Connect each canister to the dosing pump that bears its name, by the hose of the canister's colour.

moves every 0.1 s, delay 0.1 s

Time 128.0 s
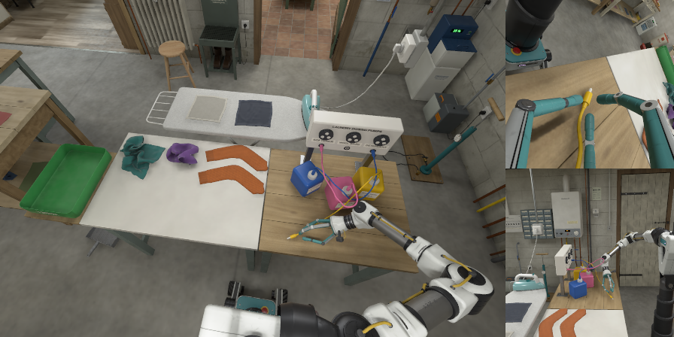C557 R555773334419559494464460584026t500481700i517509700m483510699e636675268

R487518510500495500500e487512523
R487520506500496500500
R489520502
R492517499
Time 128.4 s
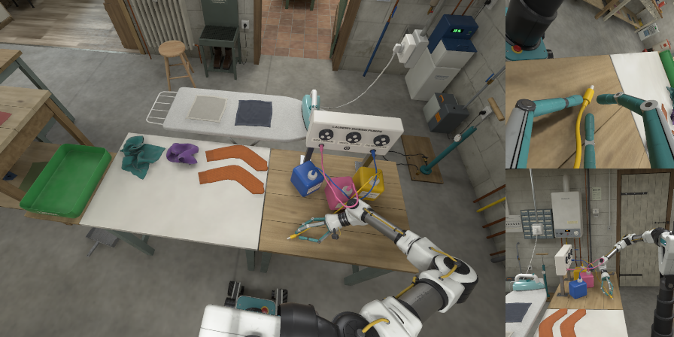C558 R552779336419558490460460582026t500481700i517509700m483510699e632679274

R493513497
hold
R496506499t500501501i497499500m501498501
Rt500502501i495498500m502497501
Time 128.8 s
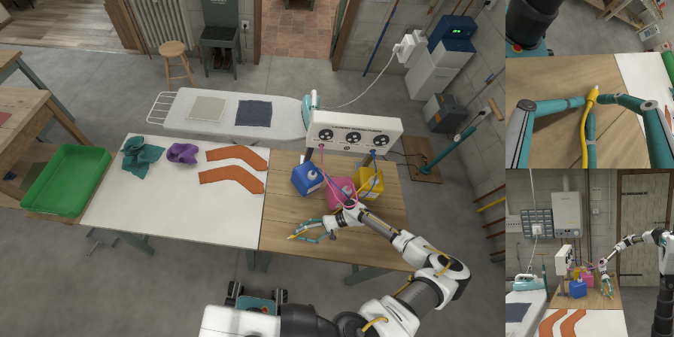C557 R551781336419558490460460582021t500486698i516509700m486511699e631681276

Rt500502501i495497500m502496501
Rt500502502i495497500m502496501
Rt500496501i500499499m502495500
Rm503495500
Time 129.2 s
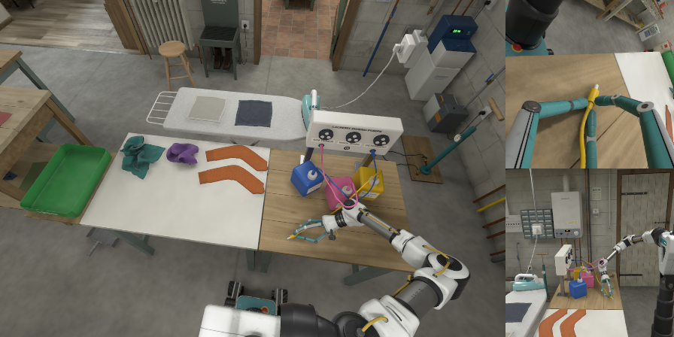C557 R551782336419558490460460582011t500491699i513508700m491508699e631681276

Rm503496500
Rt500496502m499499500
Rt500500501i494496499m504496498
Rt500502500i492496498m505495497
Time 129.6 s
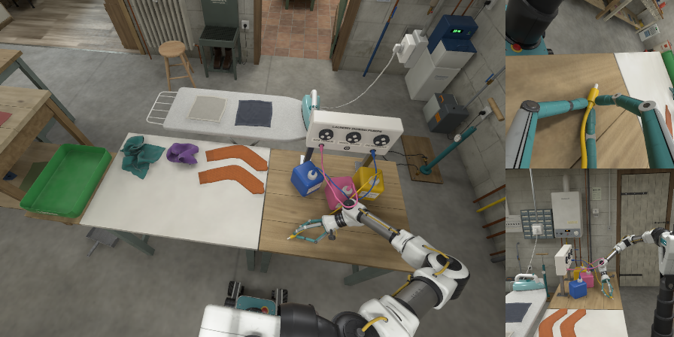C557 R551782336419558490460460582010t500491698i513508699m493506699e631681276

R499502498
R501499497i493496498
R503494495m505495498
R508487489
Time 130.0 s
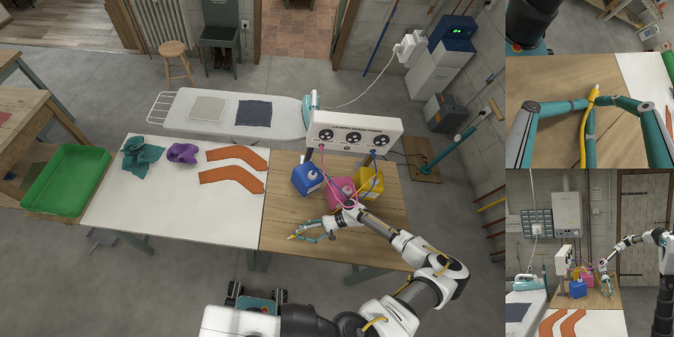C558 R551782335419558490460460582009t500490698i512508699m493505699e632681275

R512480484
R514479483t500502500i496497499m504498499
R511483485
R507489490i496497498
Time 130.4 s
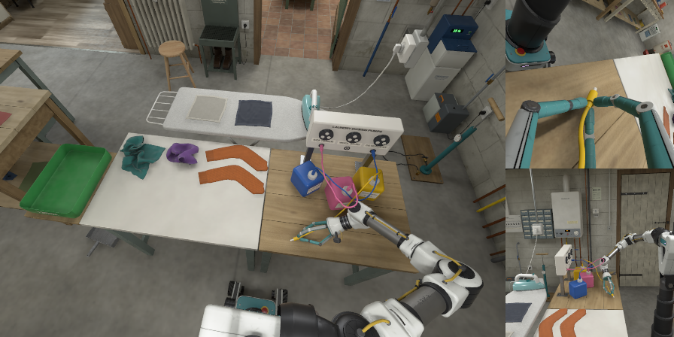C557 R555776331420559490460460582008t500489699i510506699m493504699e635677269

Rt500503499m505497498
hold
hold
hold
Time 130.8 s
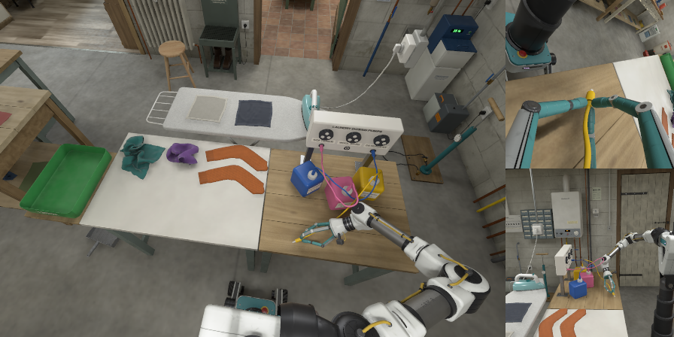C558 R556775329420558490460460582006t500489699i508505698m494504699e636676267

hold
R504497498501500499500
R509493497501501499500
R520487494502503498500
R530481491502505498500e512482474
